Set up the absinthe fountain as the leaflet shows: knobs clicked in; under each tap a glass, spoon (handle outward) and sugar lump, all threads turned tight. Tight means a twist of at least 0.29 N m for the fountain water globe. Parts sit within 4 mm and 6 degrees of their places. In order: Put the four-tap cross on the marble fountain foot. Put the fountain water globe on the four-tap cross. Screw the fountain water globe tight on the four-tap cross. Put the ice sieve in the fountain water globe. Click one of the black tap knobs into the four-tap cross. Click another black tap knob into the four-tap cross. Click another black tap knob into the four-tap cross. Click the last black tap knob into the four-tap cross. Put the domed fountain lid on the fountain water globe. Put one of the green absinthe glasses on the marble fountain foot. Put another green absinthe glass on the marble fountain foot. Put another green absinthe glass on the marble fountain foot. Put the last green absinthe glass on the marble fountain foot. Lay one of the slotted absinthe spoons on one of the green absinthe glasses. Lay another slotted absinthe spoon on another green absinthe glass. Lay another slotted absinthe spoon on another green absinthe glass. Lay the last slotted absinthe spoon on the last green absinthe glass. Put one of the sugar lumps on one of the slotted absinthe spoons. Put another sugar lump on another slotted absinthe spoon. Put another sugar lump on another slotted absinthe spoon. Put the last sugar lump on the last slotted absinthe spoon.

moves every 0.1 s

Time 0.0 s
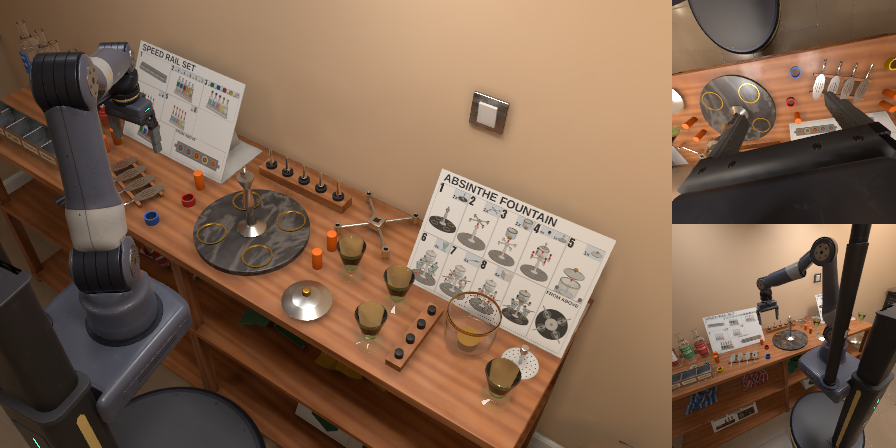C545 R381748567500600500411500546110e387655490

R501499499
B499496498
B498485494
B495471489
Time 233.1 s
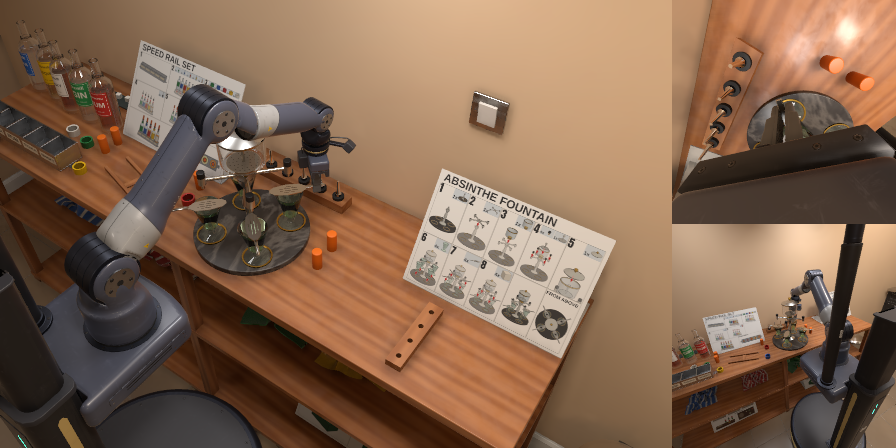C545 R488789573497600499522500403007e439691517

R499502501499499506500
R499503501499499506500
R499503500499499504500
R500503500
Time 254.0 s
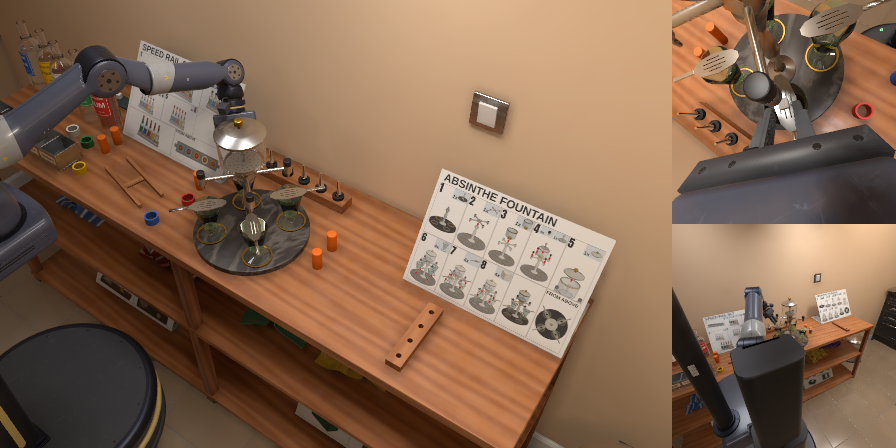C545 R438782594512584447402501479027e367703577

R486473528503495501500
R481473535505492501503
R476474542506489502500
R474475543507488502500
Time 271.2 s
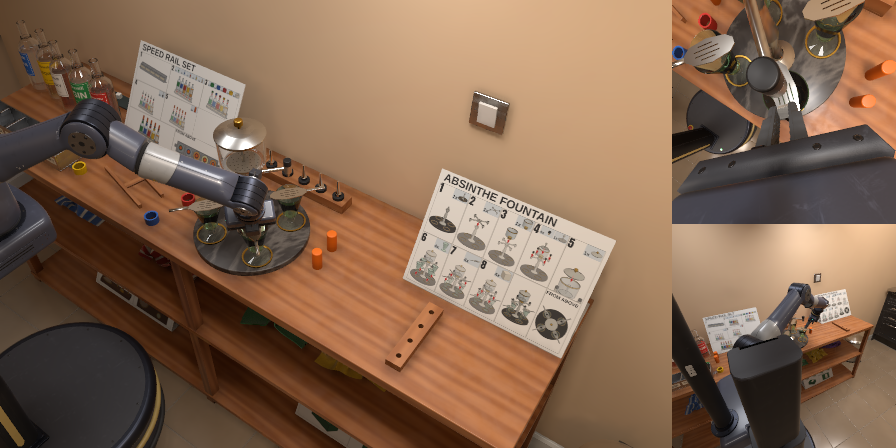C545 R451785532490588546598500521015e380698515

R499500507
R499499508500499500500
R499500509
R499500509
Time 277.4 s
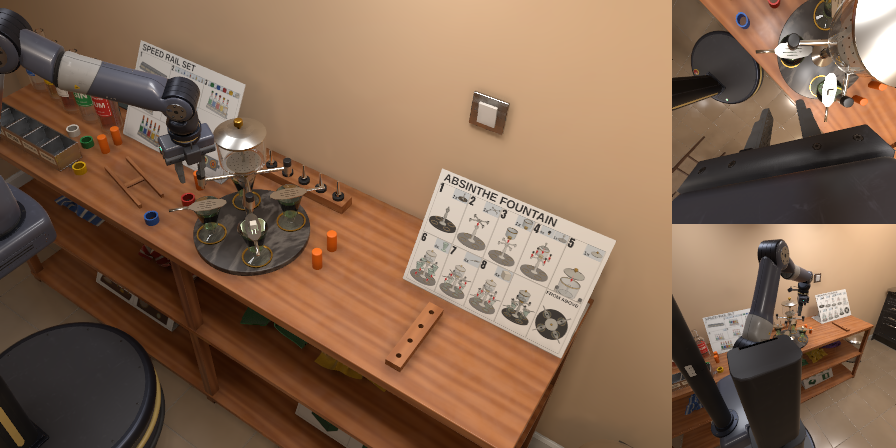C545 R419744537492598515587500549036e347655526

R474488561508495504500
R475488560508495504500
R475487559507495505500
R478489553506496505500
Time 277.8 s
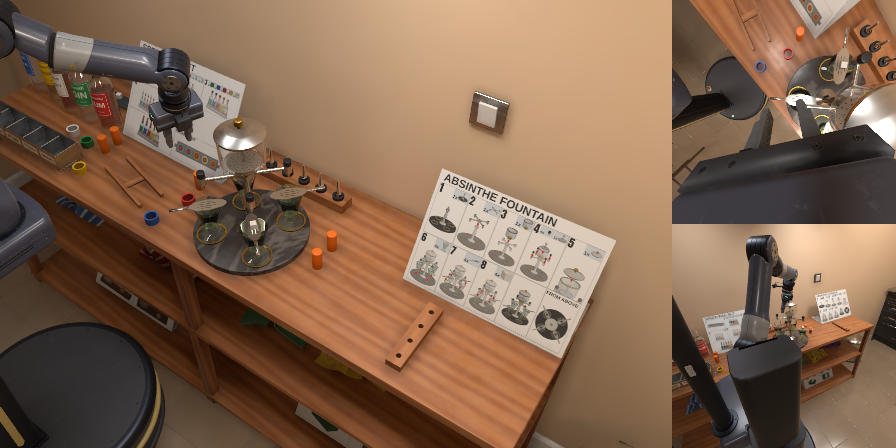C545 R408738563484596524583500555036e341652534

R481490545506497504500
R486493532505498503500
R491496520503498501500
R496498510
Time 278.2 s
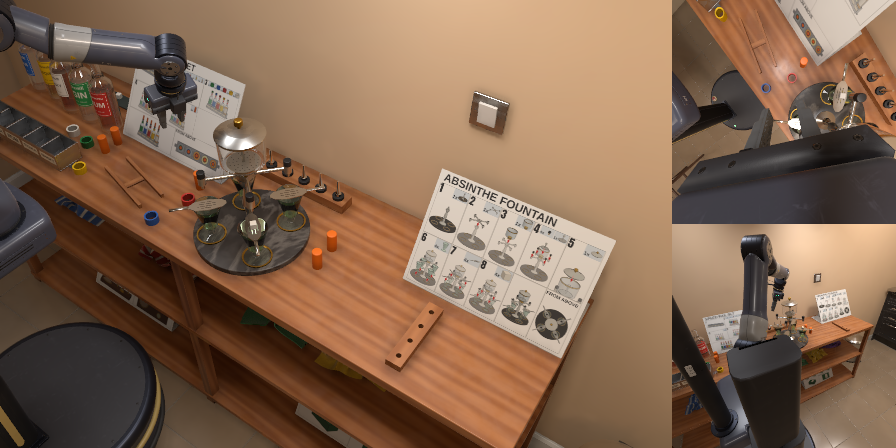C545 R403736575480594528581500558036e338651538

hold
hold
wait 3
R500500499
hold
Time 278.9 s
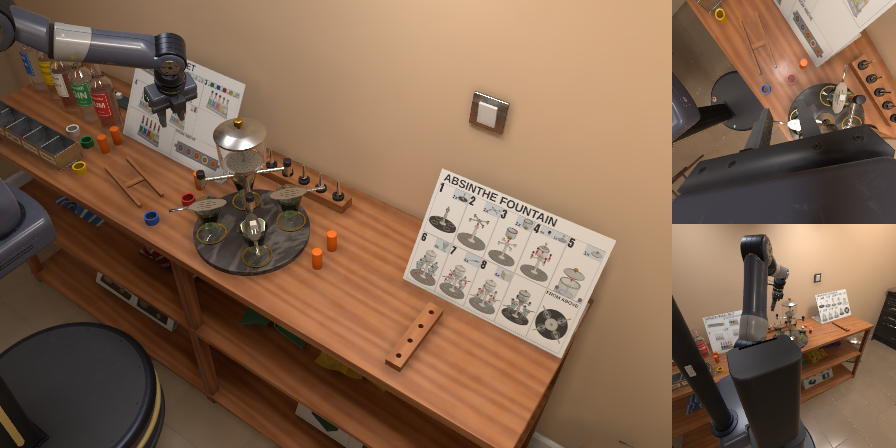C545 R403736575480594528581500558036e338651538

hold
hold
B500502500
B500510500
B501520501
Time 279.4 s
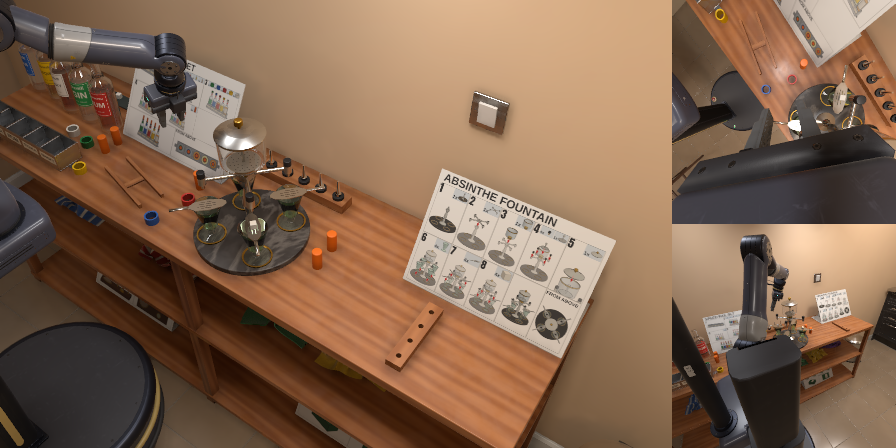C545 R402736576480594529581500558036e337651539

R498499501500500500500 B501531501
R498499501 B502541501
B502549501
B502556502
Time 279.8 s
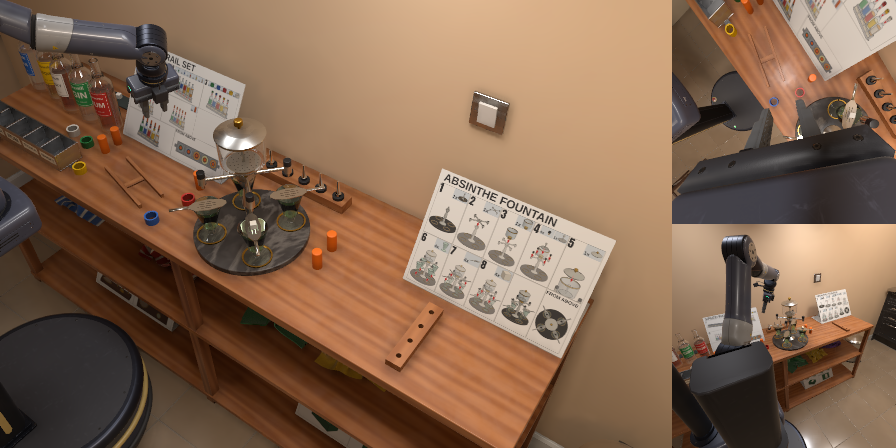C545 R388736587480594529581500558036e324651549

B502561502
B502563502
B503566502
B503567502
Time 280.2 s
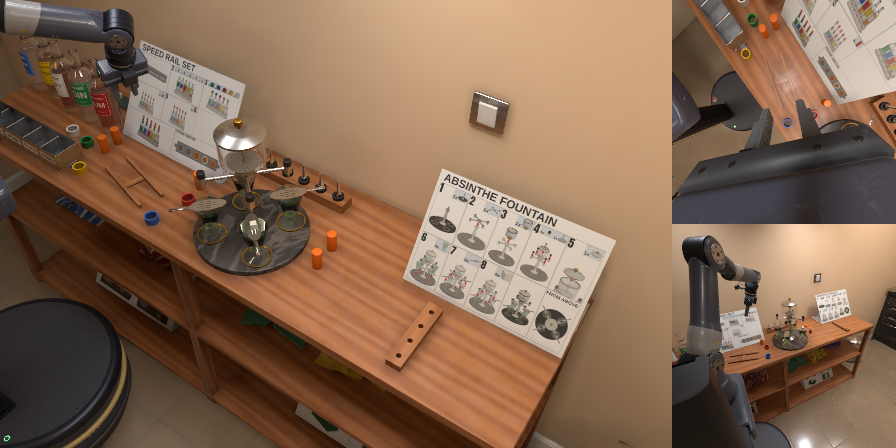C545 R366736605480594528581500559036e302651567

B502565502
B502561501
B502555501
B502547502
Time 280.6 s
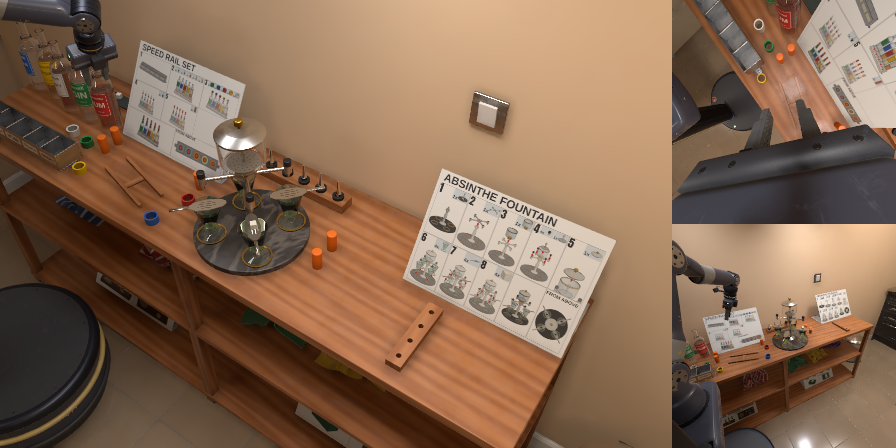C545 R344736622480594528581500559036e280651583

B501539502
B501530501
B501519500
B501509500
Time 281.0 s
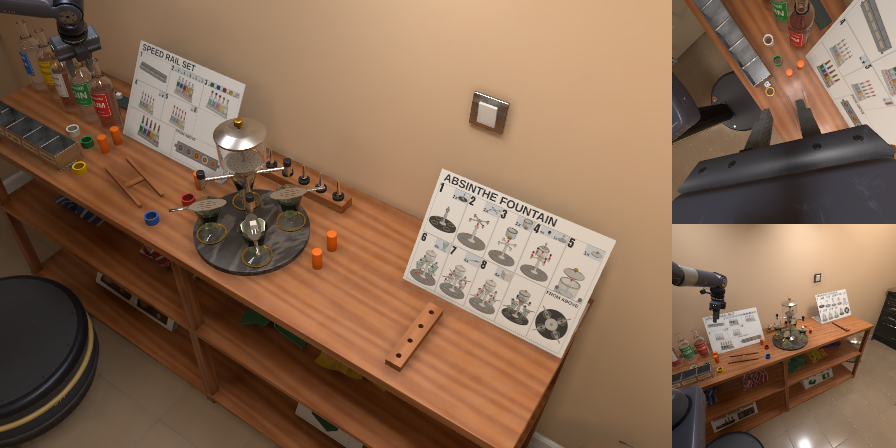C545 R333736631480594528580500560036e269651592

hold
hold
hold
hold
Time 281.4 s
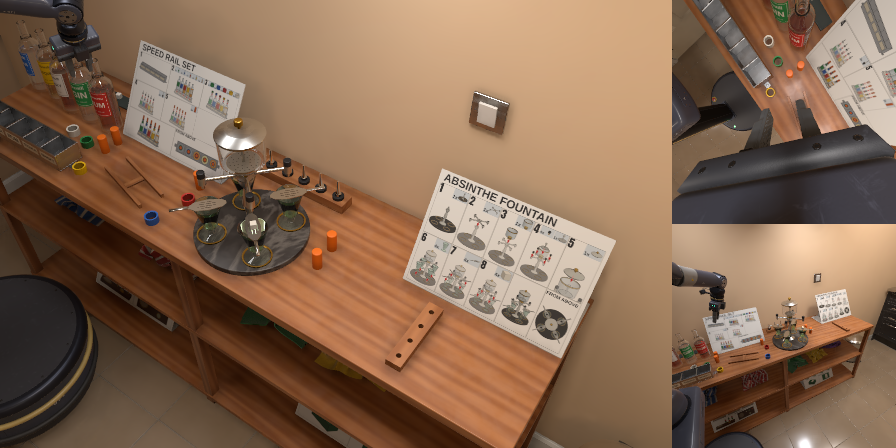C545 R333736631480594528580500560036e269651592

R497504515500498500500
R494508532499496499500
R492512546498494498500
R490514554498493498500
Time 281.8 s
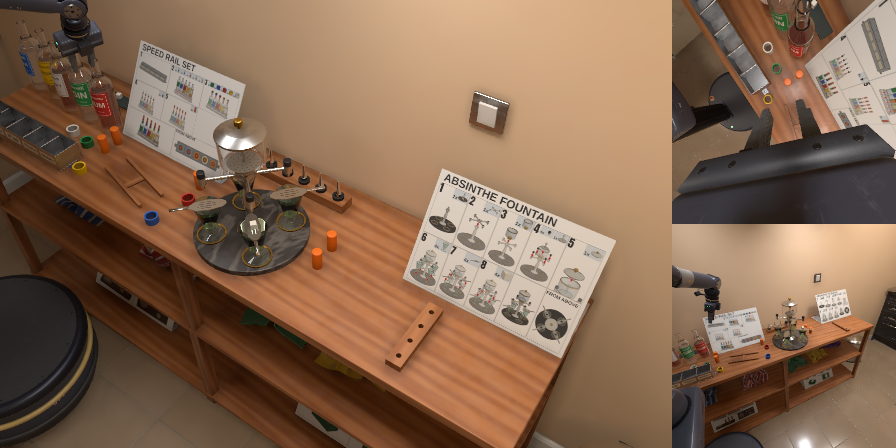C545 R331739643479594525577500564036e271653598

R490516559499493499500
R489516561499492499500
R490516561499492498500
R489516562499492498500
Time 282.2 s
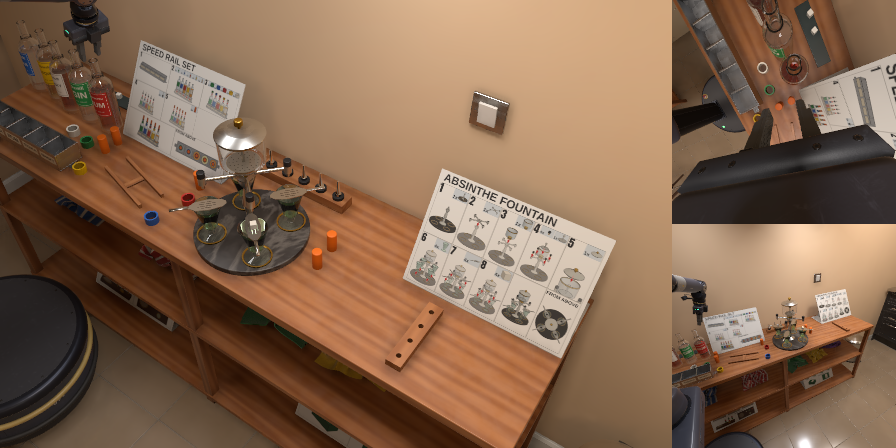C545 R326747669478596520569500573036e274660612

R489516561499492498500
R490516561499493498500
R490517562499492498500
R490517561499492497500
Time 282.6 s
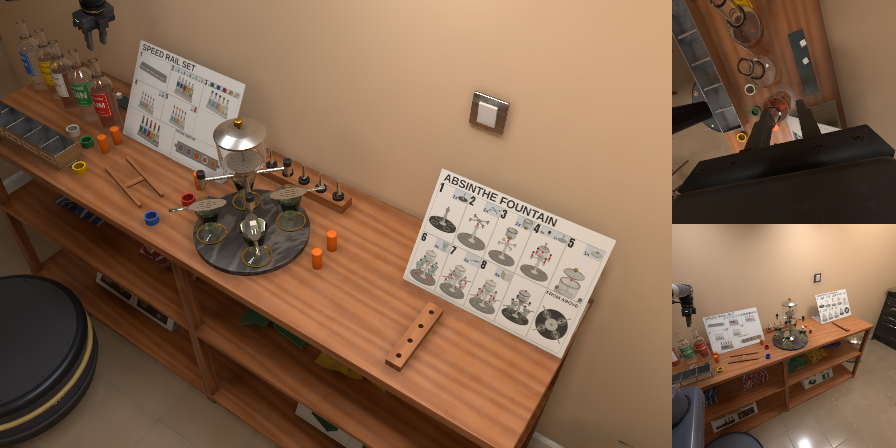C545 R322754697479597515559501581036e277674630

R490518555499493498500
R492520547500494498500
R494525536500495498500
R496529524500497499500
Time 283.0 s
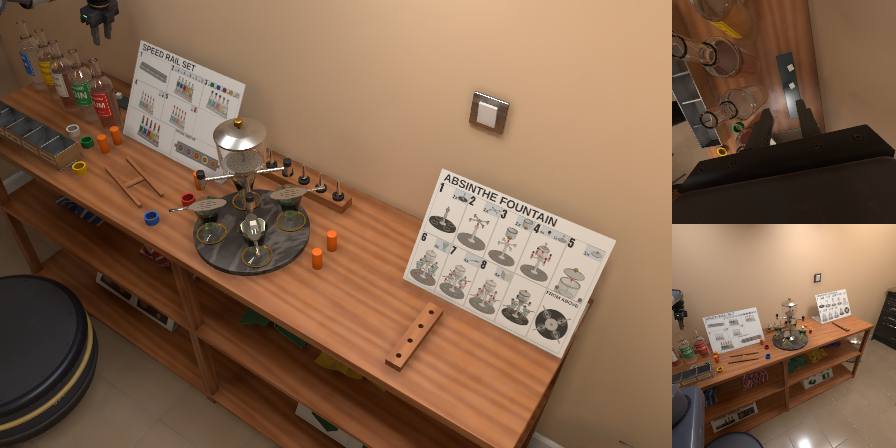C545 R318764718481598511551501586036e279693645

R498533513501498500500
R499536504
R499538500
R499538500
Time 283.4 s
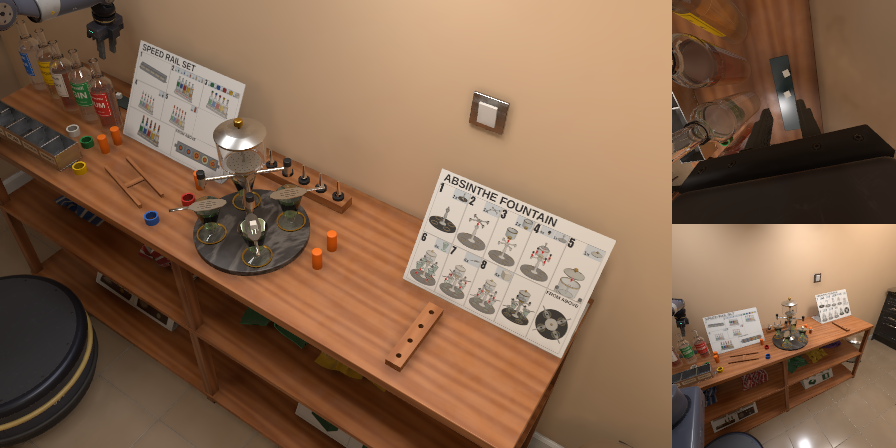C545 R317779722480597511550500587036e280702649

R499538500500499500500
R499537500
R499533500
R499528500
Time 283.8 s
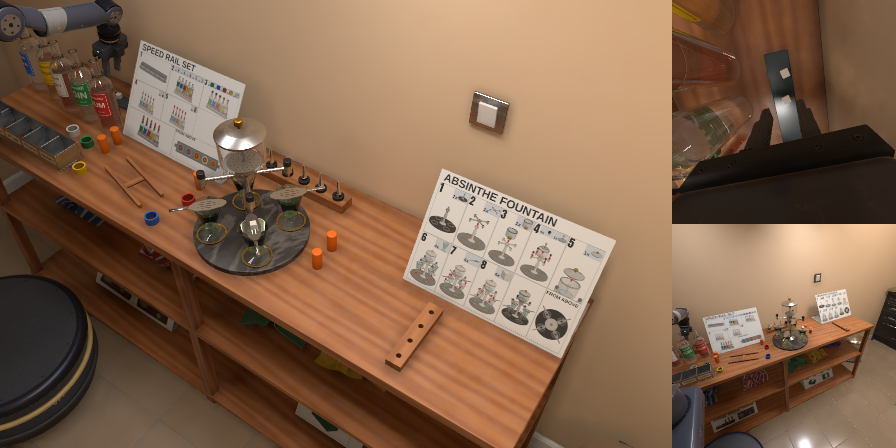C545 R317796722480597511549501587036e281712651

R499520499
R500512499
R500505499
hold
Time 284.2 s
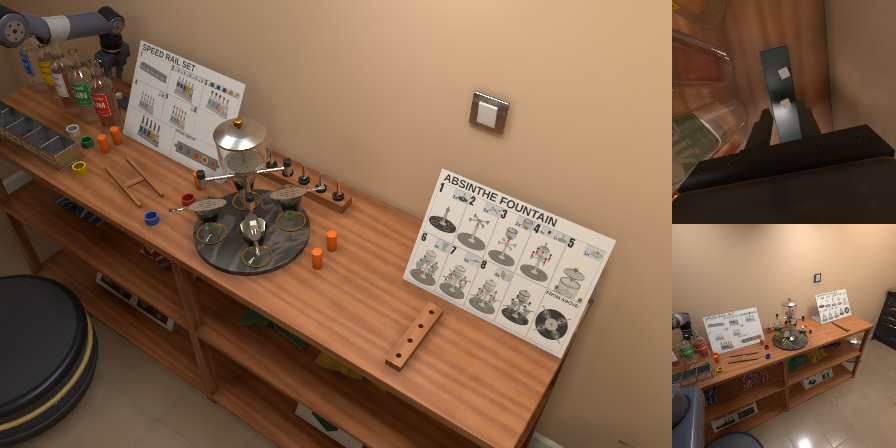C545 R317802722480597511549501587036e282716652

hold
hold
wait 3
R499498499
hold
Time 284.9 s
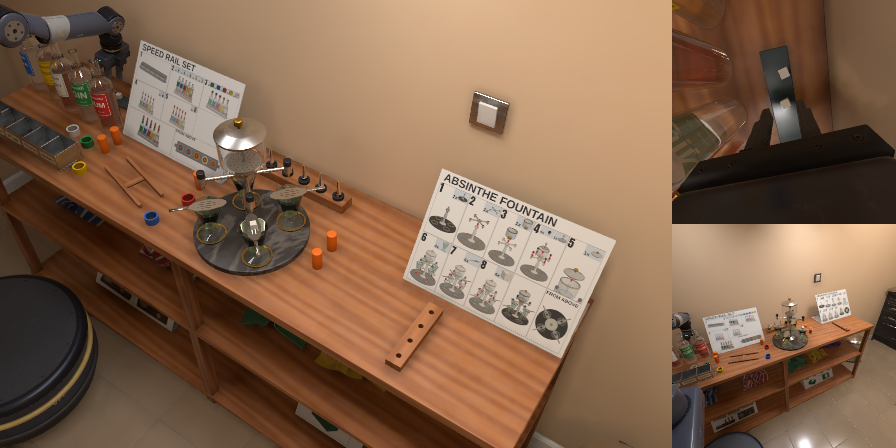C545 R317802722480597511549500587036e282715652

hold
R500499499500499500500
hold
R500501499
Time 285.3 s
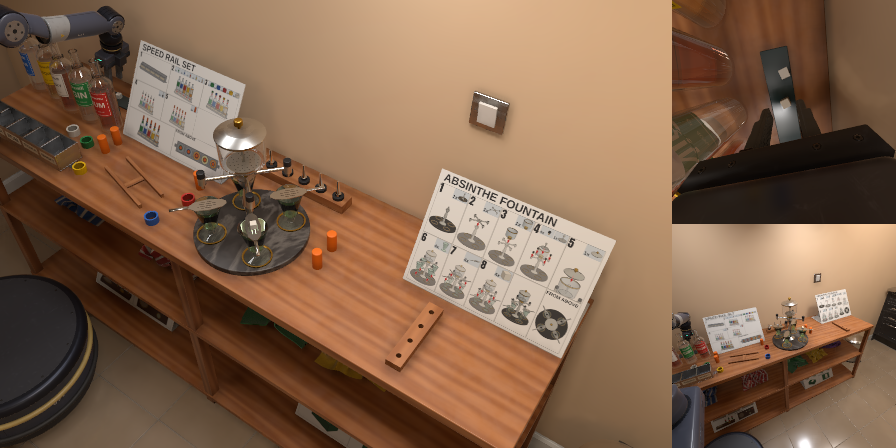C545 R317802722480597510548500588036e282715652

R500508498
R500516498500499500500
R500521498
R500523498
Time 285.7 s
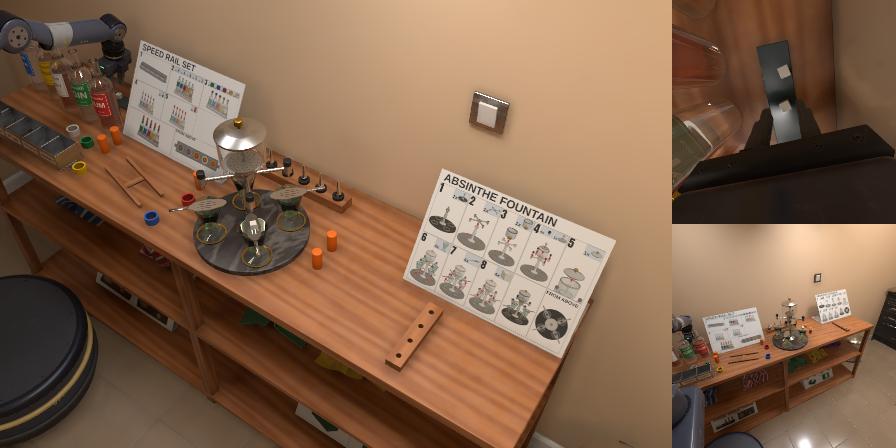C545 R317810722480597510547501588036e282720653

R500521499501499499500
R500517499
R499512499500500500500
R500507499
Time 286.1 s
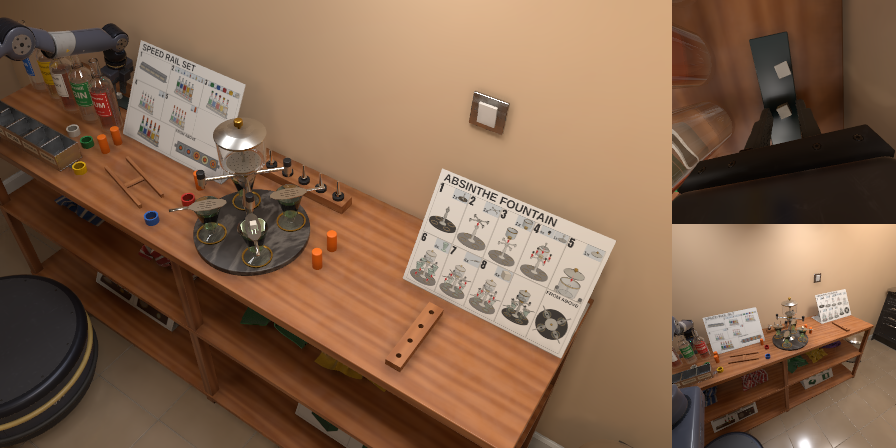C545 R317817722480597510547500588036e283726653

hold
hold
R499499499500500500475
hold
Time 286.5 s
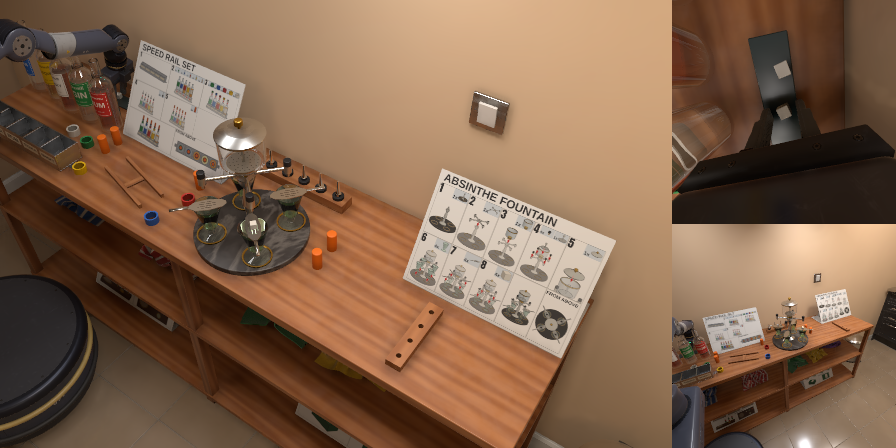C545 R317817722480597510547500588030e283727653

hold
R500499499
hold
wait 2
R500499499501500500495
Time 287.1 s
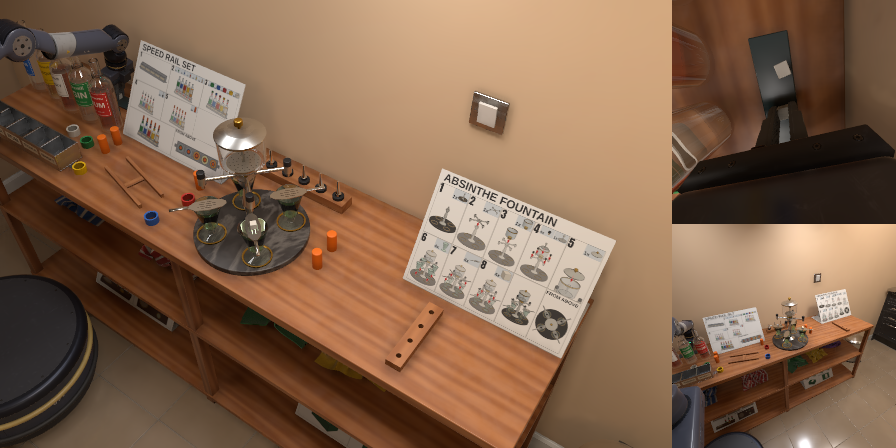C545 R317817722480597510547500588015e283727653

hold
R500499499500500500500
hold
hold
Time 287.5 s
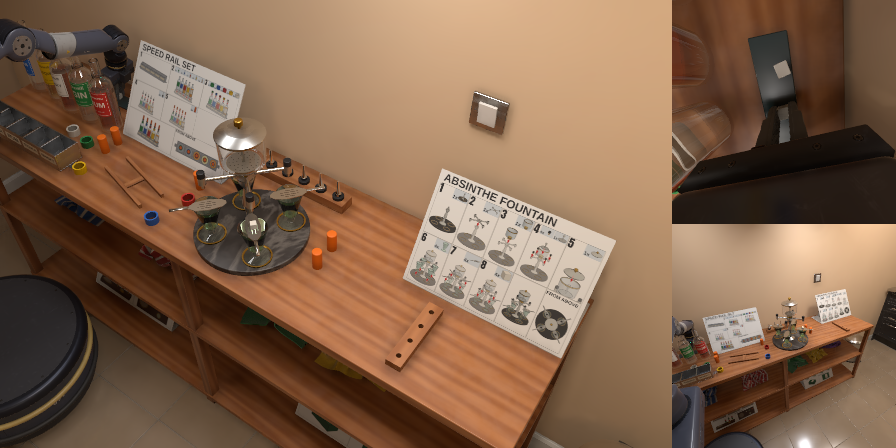C545 R317817722480597511547500588015e283727653

hold
R499491499
R499481499
R500472499
R500467499
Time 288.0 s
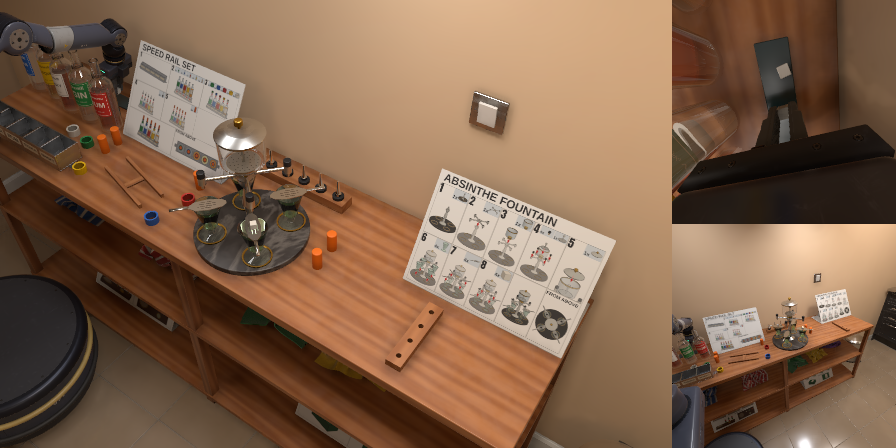C545 R317810722480597511547500588015e282720653

R500461499
R500455498
R500450498
R501448498
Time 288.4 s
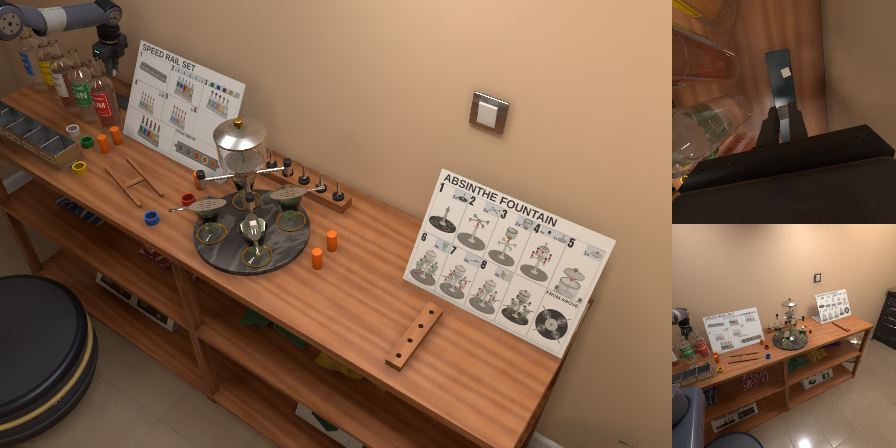C545 R317791722480597511547500588015e281708651

R501448498
R501447496
R504453490500503500500
R508462483500507501500
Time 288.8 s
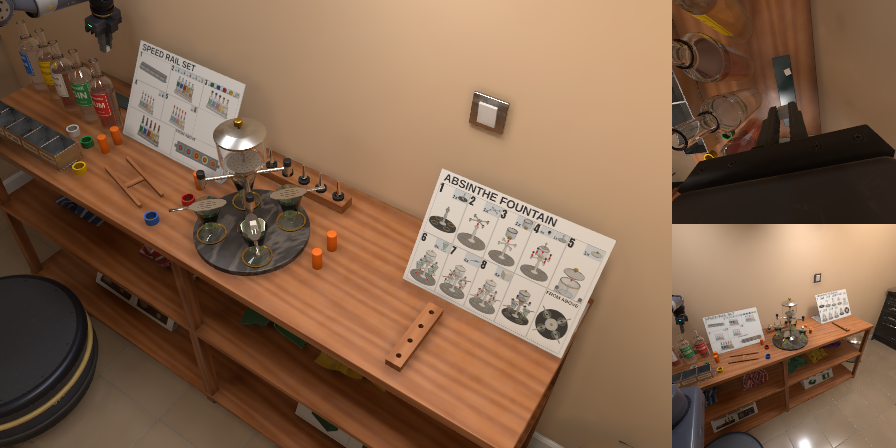C545 R318769720481598511548499588015e279697647

R514475472500512502500
R520486463501516502500
R526496453502520501500
R529503447502522501500
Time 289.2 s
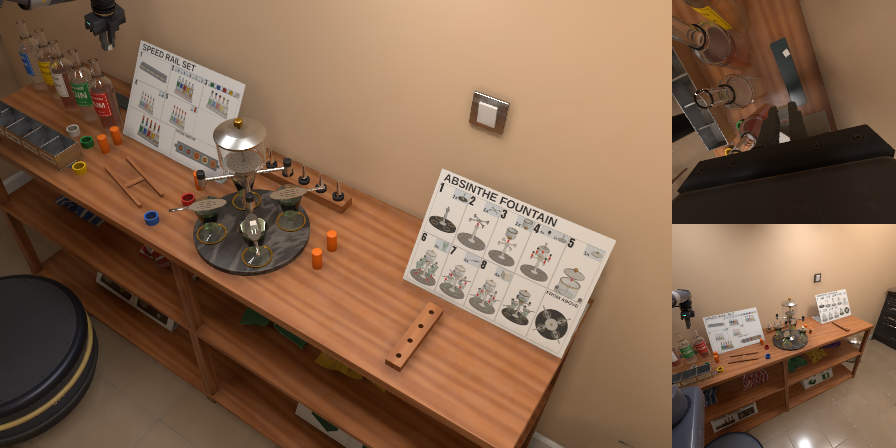C545 R327763705482597517568500574015e282683636

R530506444502523502500
R531507444502523502500
R531506444502524501500
R531506445502524501500
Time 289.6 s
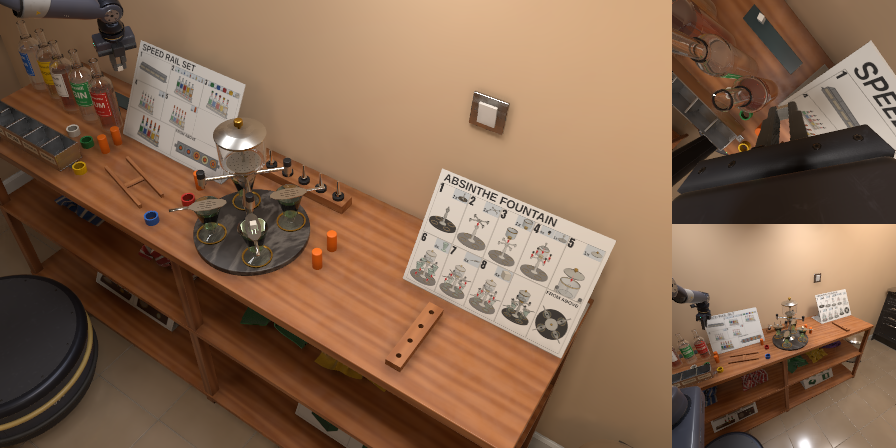C545 R341766680487596526589500545015e286674621

R531506445502524501500
R531506444502524500500
R530506444502523500500
R531506444502523500500
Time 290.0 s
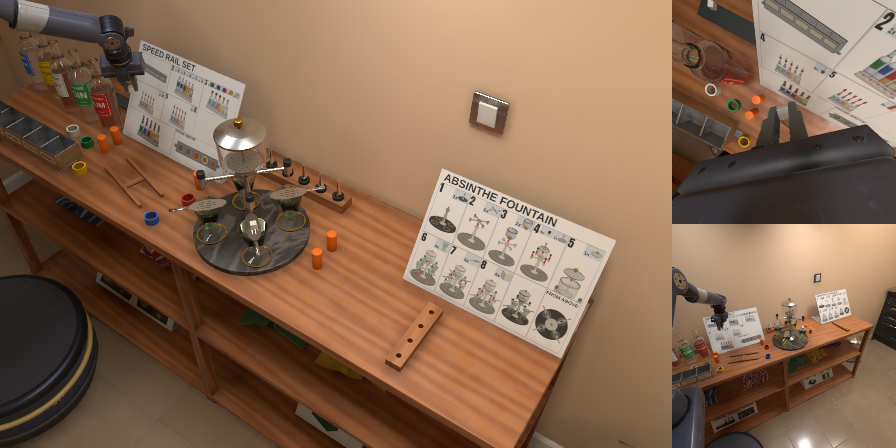C545 R355769656497594533599500510015e290671607

R532507444502524500500
R532506443502524499500
R531507443502524499500
R532506442502524499500
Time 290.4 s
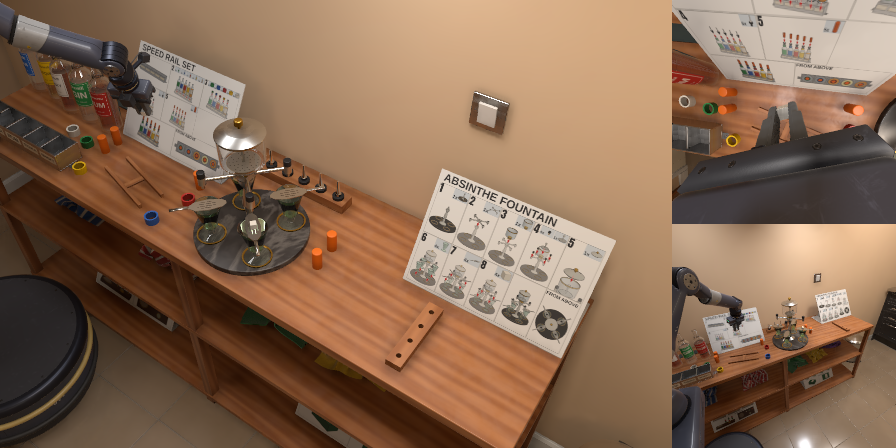C545 R369772632509593535597500474015e295672595

R532506443502524499500
R532506443502524498500
R531507443502524498500
R531506443501524498500
